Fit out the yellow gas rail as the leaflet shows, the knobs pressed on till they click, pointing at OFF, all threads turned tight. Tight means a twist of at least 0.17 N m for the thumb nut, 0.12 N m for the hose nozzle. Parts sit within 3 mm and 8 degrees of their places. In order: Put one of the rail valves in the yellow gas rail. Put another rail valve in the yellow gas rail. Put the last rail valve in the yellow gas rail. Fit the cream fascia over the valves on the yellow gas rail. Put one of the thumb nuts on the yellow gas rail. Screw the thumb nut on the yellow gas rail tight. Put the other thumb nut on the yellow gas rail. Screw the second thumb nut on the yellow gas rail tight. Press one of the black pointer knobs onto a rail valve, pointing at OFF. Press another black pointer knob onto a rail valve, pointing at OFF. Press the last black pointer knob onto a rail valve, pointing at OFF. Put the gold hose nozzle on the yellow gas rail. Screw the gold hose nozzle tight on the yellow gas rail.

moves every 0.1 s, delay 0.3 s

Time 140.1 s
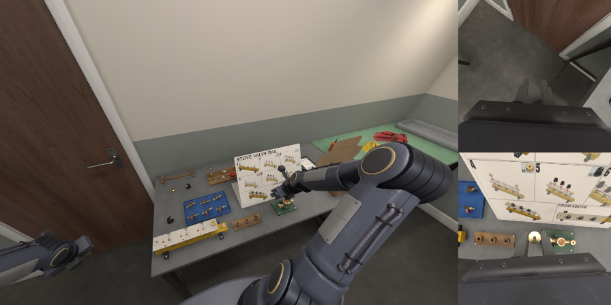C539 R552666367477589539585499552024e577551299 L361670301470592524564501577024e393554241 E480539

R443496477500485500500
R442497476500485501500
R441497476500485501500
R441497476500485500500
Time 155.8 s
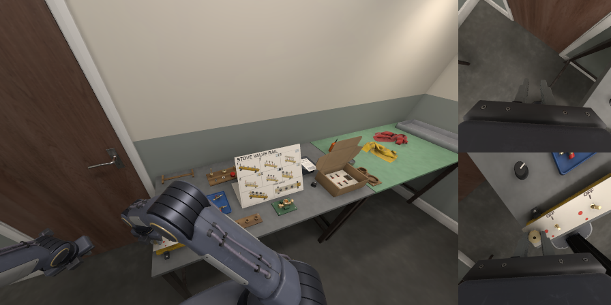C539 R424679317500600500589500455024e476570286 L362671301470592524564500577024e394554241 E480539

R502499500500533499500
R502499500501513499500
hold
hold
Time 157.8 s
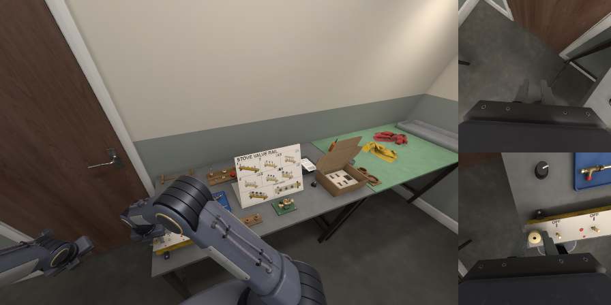C539 R424679317500600500584500554032e480570296 L362671301470592524564500577024e394554241 E480539

R502499499500441500500
R501499500500442501500
R501500499500443500500
R502500499500443500500
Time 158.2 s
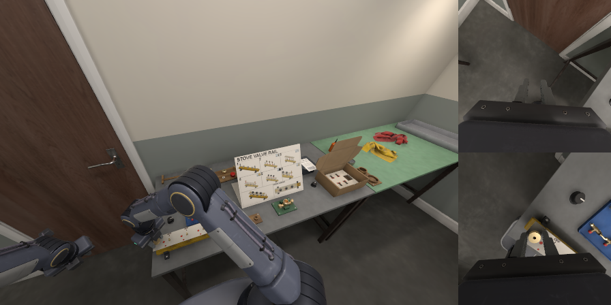C539 R424679317500600500512500599032e484571304 L362671301470592524564500577024e394554241 E480539

R501499499500442500500
R501499500500442500500
R501499500500441500500
R501500499500442500500
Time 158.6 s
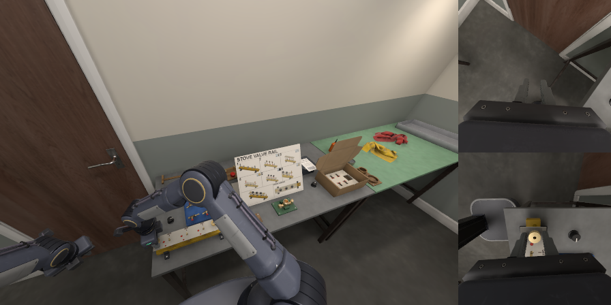C539 R424679317500600500432500574032e487574312 L362671301470592524564500577024e394554241 E480539

R502500499500442500500
R502499499500443500500
R501499499500441500500
R501500499500442500500
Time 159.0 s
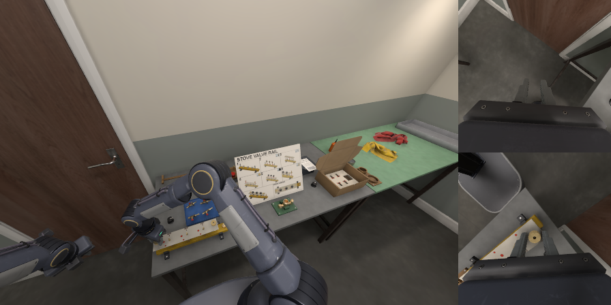C539 R424679317501600500400501495032e490579319 L362671301470592524564500577024e394554241 E480539

R501500500500446500490
R502499500500466500500
hold
R501499499500498501500
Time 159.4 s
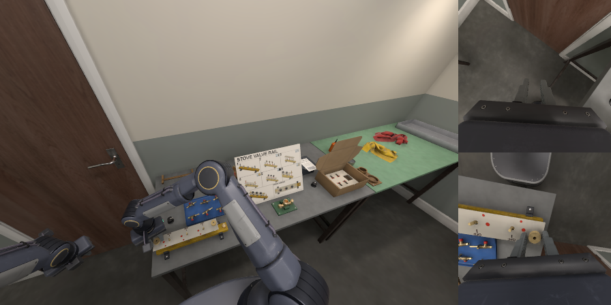C539 R424679317501600500434501425032e492583324 L362671301470592524564500577024e394554241 E480539

hold
hold
R501499500500504500500
R501499500500525500497
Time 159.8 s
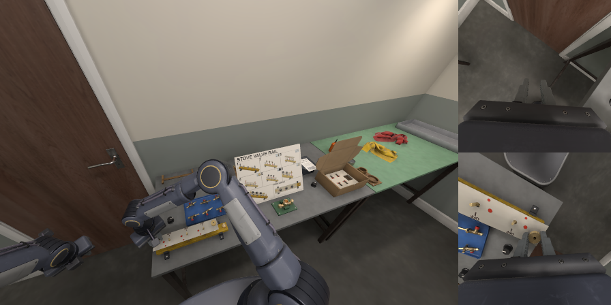C539 R424679317500600500438500422024e493584325 L362671301470592524564500577024e394554241 E480539

R501499500500546500500
R501499500500556500500
R502499500500558500500
R502499500500559500500
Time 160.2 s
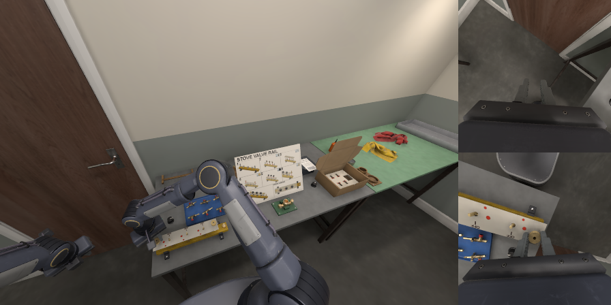C539 R424679317500600500414500449024e491582323 L362671301470592524564500577024e394554241 E480539

R502499500500557500500
R502499500500559500500
R502499500500559500500
R502499500500558499500
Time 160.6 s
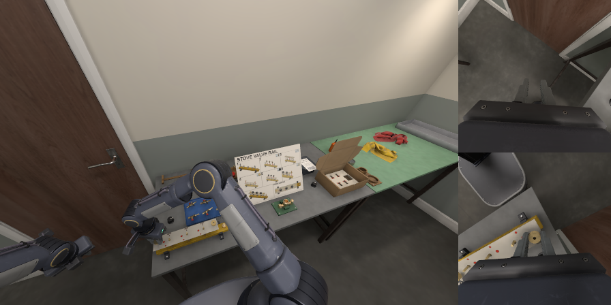C539 R424679317500600499409500542024e489577317 L362671301470592524564500577024e394554241 E480539

R502499500500559499500
R502499500501558500500
R502499500501557500500
R502499500500559499500
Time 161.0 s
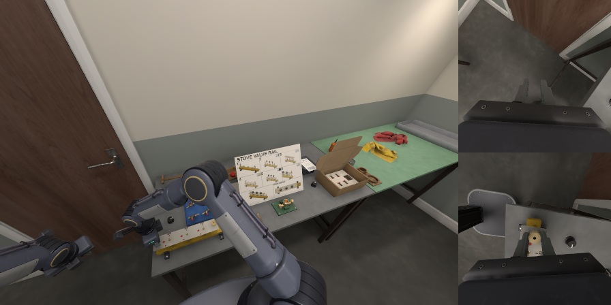C539 R424679317500600499474501597024e486573310 L362671301470592524564500577024e394554241 E480539

R502499500500558499500
R502499500500558500500
R502499500500559500500
R502499500500559500500
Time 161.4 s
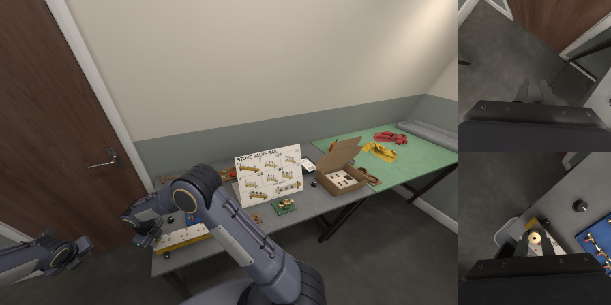C539 R424679317500600500557500582024e483571302 L362671301470592524564500577024e394554241 E480539

R502499500500558500500
R502499500500557499500
R502499500500559499500
R502499500501559500500
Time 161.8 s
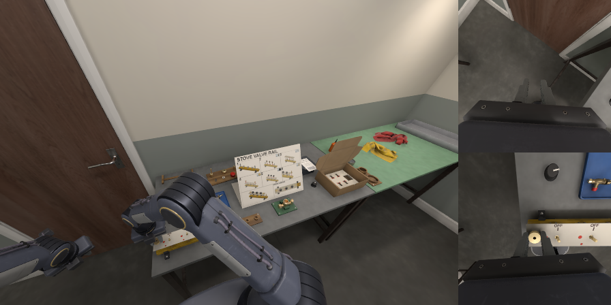C539 R424679317499600500600501509024e479570294 L362671301470592524564500577024e394554241 E480539

R502499500501558500500
R501499499500557499500
R501499500500554499500
R501499500501533500500
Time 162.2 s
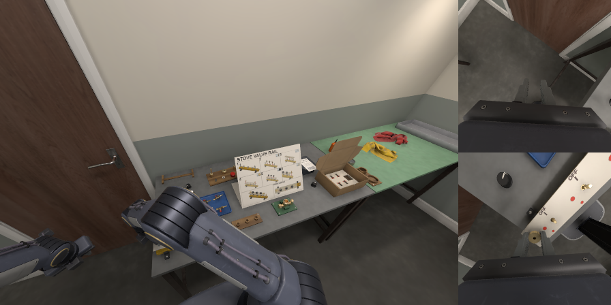C539 R424679317500600500578500437024e475571285 L362671301470592524564500577024e394554241 E480539

R501499500501513500500
hold
hold
R501499500500500500508
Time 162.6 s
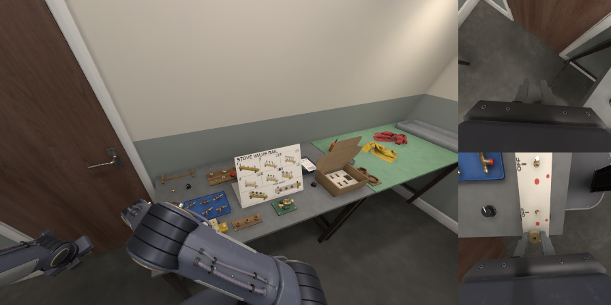C539 R424679317500600500536500407024e473572280 L362671301470592524564500577024e394554241 E480539

hold
hold
hold
hold
R502500499
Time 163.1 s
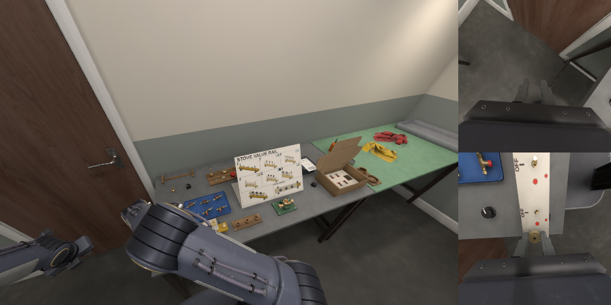C539 R424679317500600500535500406026e472572279 L362671301470592524564500577024e394554241 E480539

R502500499500495500500
R502499499500475500500
R501499499500454500500
R501499499500444501500
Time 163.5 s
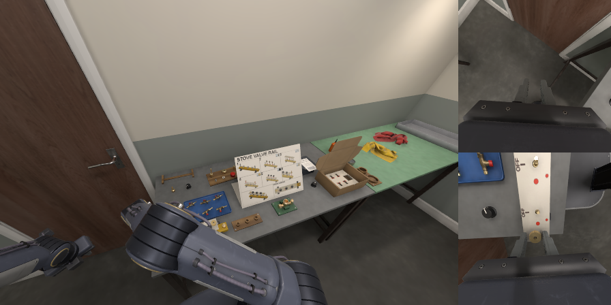C539 R424680318501600500536500407032e473572280 L362671301470592524564500577024e394554241 E480539

R501499499500441501500
R501499500500441500500
R501500500500442500500
R501499500500442500500
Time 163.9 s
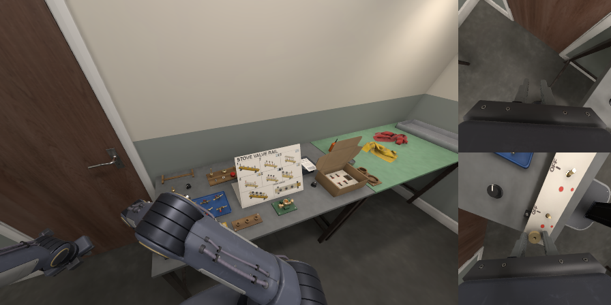C539 R424679317500600500587500450032e476570287 L362671301470592524564500577024e394554241 E480539

R501499499500442500500e507501516
R501499499500441500500
R501499499500442500500
R502499500500442500500
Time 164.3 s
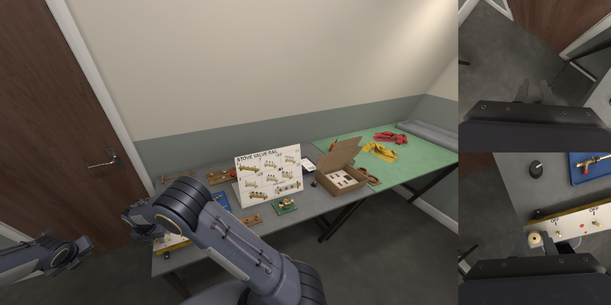C539 R424679317500600500594500535032e480570295 L362671301470592524564500577024e394554241 E480539

R502499500500443500500
R501500499500442500500
R501500499500441500500
R501499499500443500500
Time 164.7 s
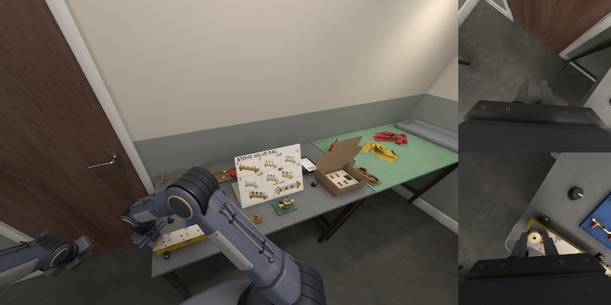C539 R424679317500600500534500594032e483571304 L362671301470592524564500577024e394554241 E480539

R502499499500443500500
R501500500500443500500
R501500500500442500500
R501499499500442500500
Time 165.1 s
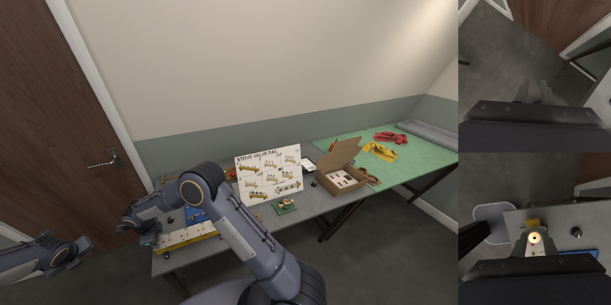C539 R424679317500600500441500580032e487574311 L362671301470592524564500577024e394554241 E480539

R502499499500442500500
R502499499499443500500
R502500500500443500500
R501500500500443501500
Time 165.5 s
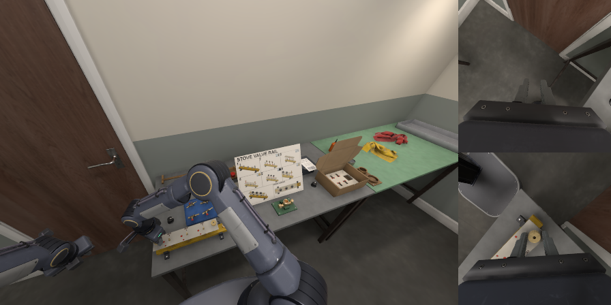C539 R424679317500600500401500517032e490578318 L362671301470592524564500577024e394554241 E480539

R501499499500445500490
R501499499500466500500
hold
hold
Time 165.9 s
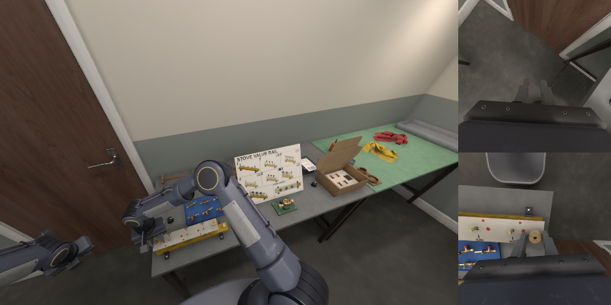C539 R424679317500600500423500436032e492583324 L362671301470592524564500577024e394554241 E480539

R502500500500504500500
R502500500500524500497
R502500500500546500500
R502500500500557500500
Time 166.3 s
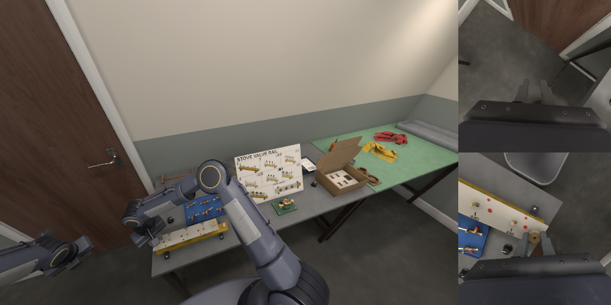C539 R424679317500600500437500422024e492583324 L362671301470592524564500577024e394554241 E480539

R502500500500560500500
R502500500500558500500
R502500500500558500500
R502500500500559499500
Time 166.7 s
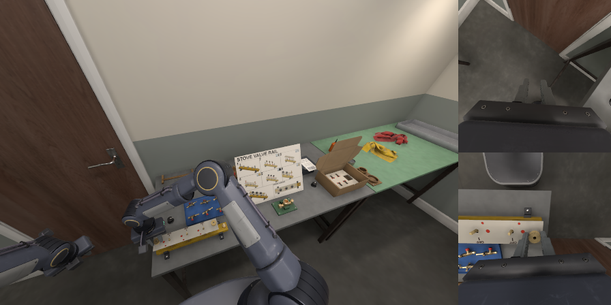C539 R424679317500600499401500490024e490579320 L362671301470592524564500577024e394554241 E480539

R502500500500557499500
R502500500501558499500
R502500500501559500500
R502500500500559500500
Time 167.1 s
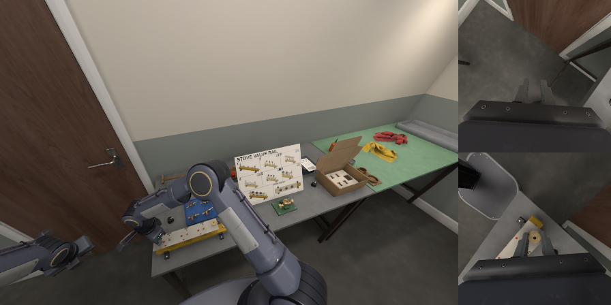C539 R424679317500600499421500561024e488575313 L362671301470592524564500577024e394554241 E480539

R502499500500558500500
R502499500500558499500
R501499500500559499500
R501499500500558500500
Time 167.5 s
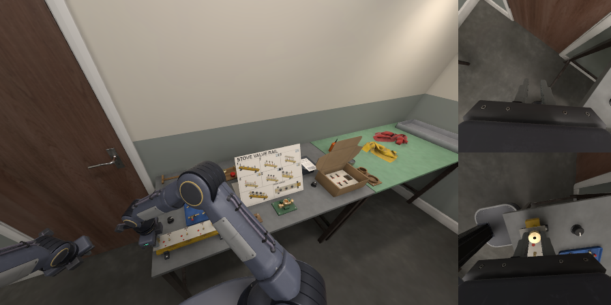C539 R424679317499600499495501600024e484572306 L362671301470592524564500577024e394554241 E480539

R501499500501559500500
R502499500501558500500
R502499500500558500500
R502499500500557500500
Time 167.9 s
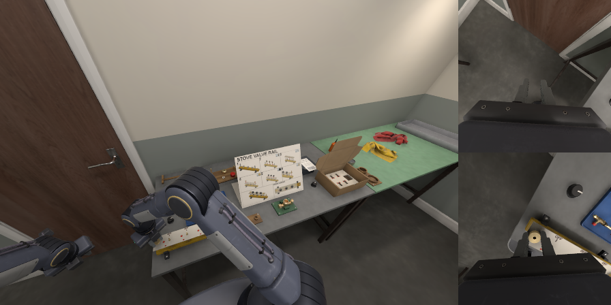C539 R424680317499600499574501567024e480570297 L362671301470592524564500577024e394554241 E480539

R502499500500558499500
R502500500500559499500
R502500500501558500500
R502500500501558500500
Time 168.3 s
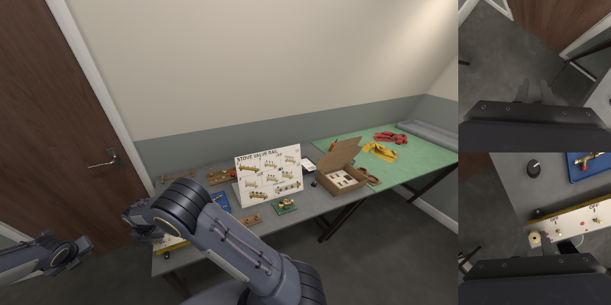C539 R424680317500600500597500476024e477570288 L362671301470592524564500577024e394554241 E480539

R502499500500554500500
R502499500500534500500
R502499500500513499500
hold
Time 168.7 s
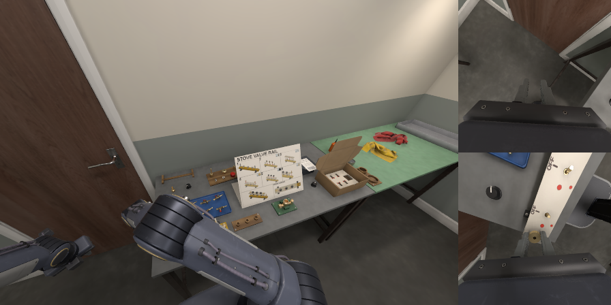C539 R424680317500600500546500411024e473572280 L362671301470592524564500577024e394554241 E480539

hold
R502499500501499500508
hold
hold
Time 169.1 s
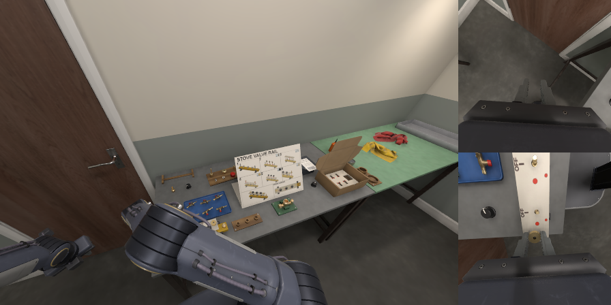C539 R424680317500600500535500406024e472573279 L362671301470592524564500577024e394554241 E480539

R502499500500499500500
R501499499500495500500
R501500499500475500500
R501500499500454500500
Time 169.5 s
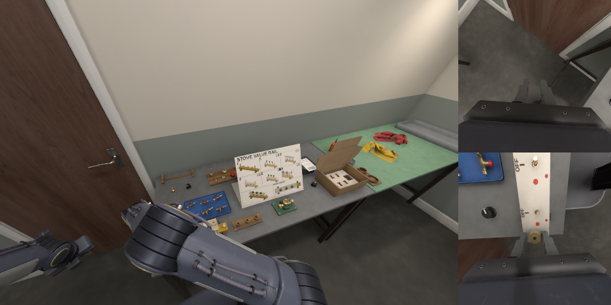C539 R424679318500600500537500407032e472572279 L362671301470592524564500577024e394554241 E480539

R501499499500444500500
R501499499500442500500
R501499499500442500500
R501499500500443500500
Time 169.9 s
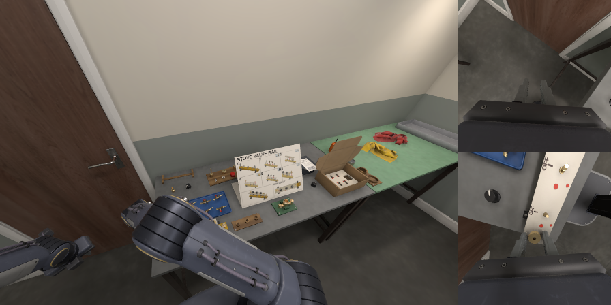C539 R424680317500600500587500450032e475571285 L362671301470592524564500577024e394554241 E480539

R501499500500441500500
R501499499500441500500
R501500499500441500500
R501499499500443500500
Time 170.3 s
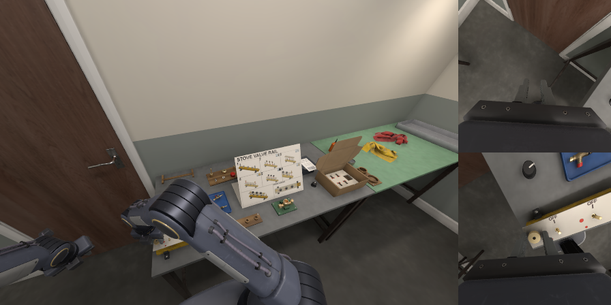C539 R424680317500600500594500535032e479570293 L362671301470592524564500577024e394554241 E480539

R501499500500443500500
R501499499500443500500
R501499499500442500500
R502499499500442500500
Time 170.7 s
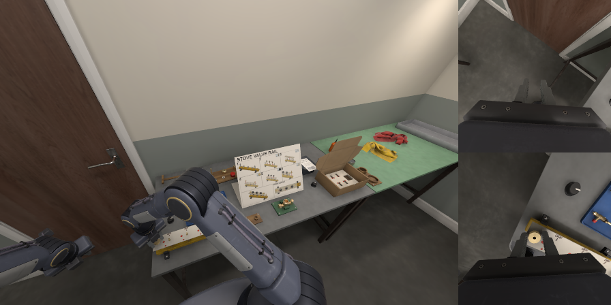C539 R424680317500600500544500590032e482571302 L362671301470592524564500577024e394554241 E480539

R502500500500443500500
R501500500500442500500
R501499500500441500500
R501499499500442500500
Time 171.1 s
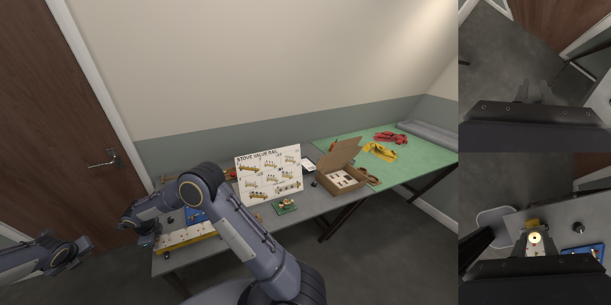C539 R424680317500600500450500587032e486573310 L362671301470592524564500577024e394554241 E480539

R502500499500442500500
R502500499500441500500
R501499499500442500500
R501499500500442500500
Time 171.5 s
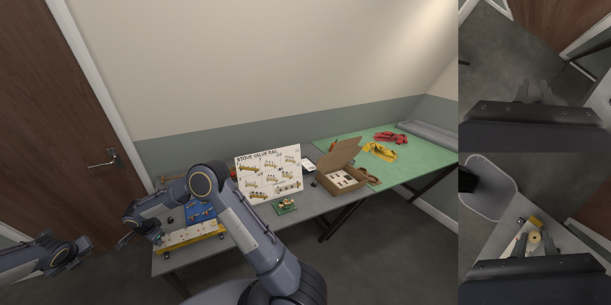C539 R424680317500600500402500517032e489577317 L362671301470592524564500577024e394554241 E480539

R501500500500442500500
R501500499500446500486
R501499499500467500500
R501499499500488500500
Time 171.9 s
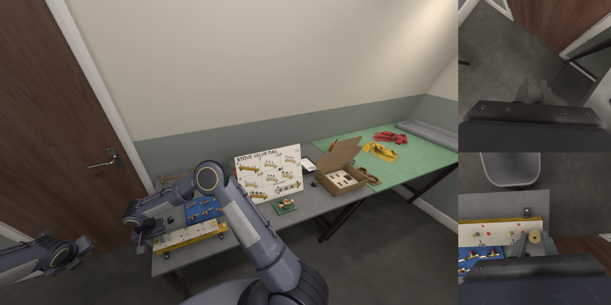C539 R424680317501600500417500444032e492582323 L362671301470592524564500577024e394554241 E480539

R501499499
hold
hold
R502499500500504500493
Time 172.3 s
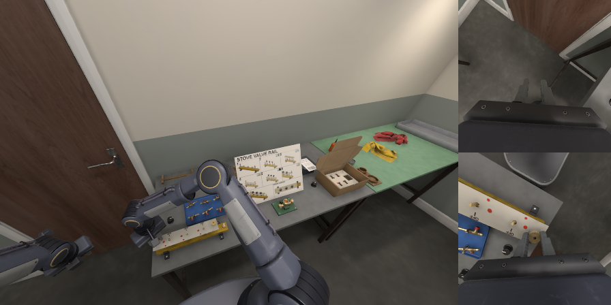C539 R424680317501600500438500422024e492584325 L362671301470592524564500577024e394554241 E480539

R502499500500523500504
R502499500500545500500
R502499500500556500500
R502499500500556500500
R502499500500556500500
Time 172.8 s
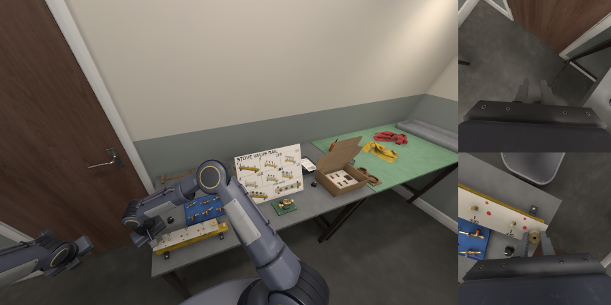C539 R424680317501600500421500439023e491582323 L362671301470592524564500577024e394554241 E480539

R502499500501555500500
R502499500501556500500
R502499500500556500500
R502499500500557500500
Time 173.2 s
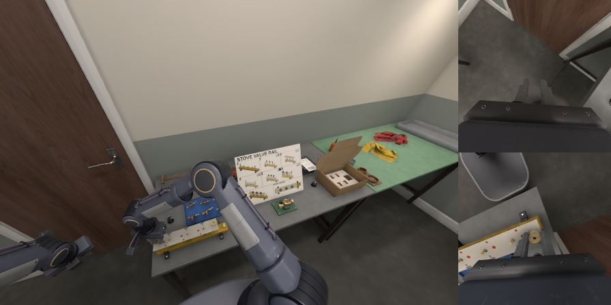C539 R424680317500600499402500519023e489577317 L362671301470592524564500577024e394554241 E480539

R502499500500556500500
R501499500500556499500
R501499500500556499500
R501499500500555500500
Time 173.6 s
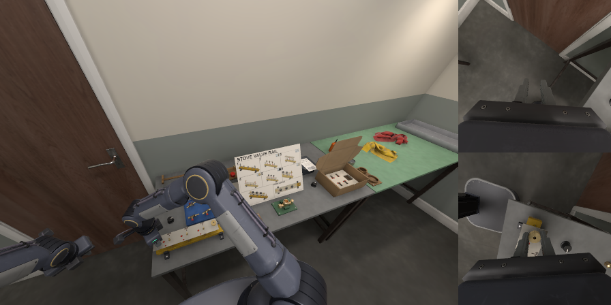C539 R424680317499600499458500591023e486573310 L362671301470592524564500577024e394554241 E480539

R501499500500556500500
R502499500500556500500
R502499500501557500500
R502499500501557500500
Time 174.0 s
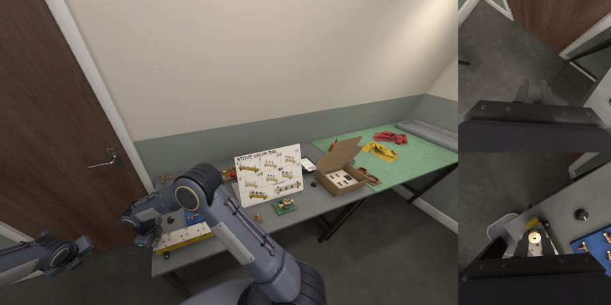C539 R424680317500600499529501596023e483571303 L362671301470592524564500577024e394554241 E480539

R502499500500555500500
R502499500500555500500
R502499500500557500500
R502499500500556499500
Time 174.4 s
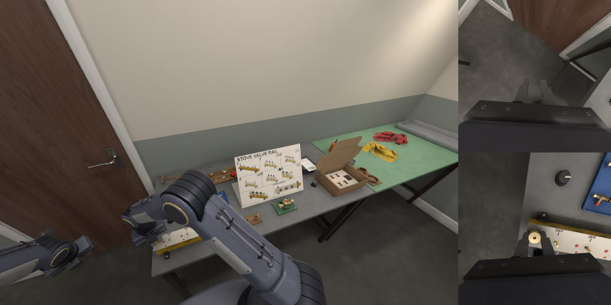C539 R424680317499600500591500541023e479570295 L362671301470592524564500577024e394554241 E480539

R502499500500552499500
R501499500501533500500
hold
R501499499500502500500
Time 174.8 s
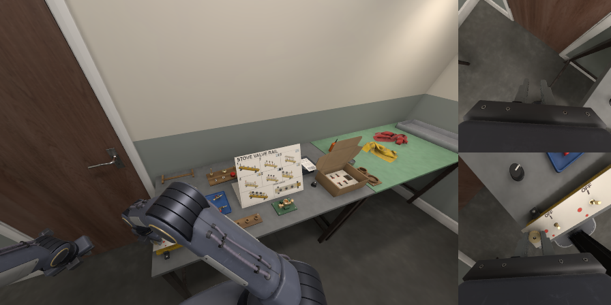C539 R424680317500600500588500452024e476571286 L362671301470592524564500577024e394554241 E480539

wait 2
R501499499500501500490
hold
R501499499500502500500
R501499499500507500500
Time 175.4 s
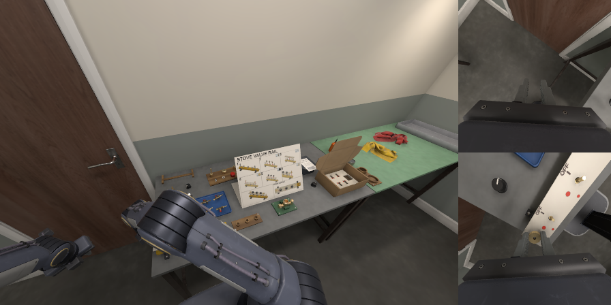C539 R424680317500600500582500443024e475571285 L362671301470592524564500577024e394554241 E480539

R501499499500513500500
R501499499500510500500
hold
hold
hold
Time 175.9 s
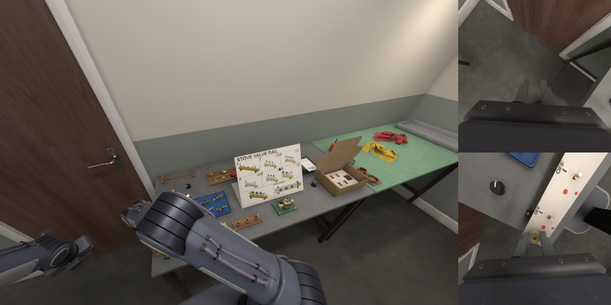C539 R424680317500600501576500435023e474571284 L362671301470592524564500577024e394554241 E480539

hold
R501499499500502500510
R501499499500501500508
hold
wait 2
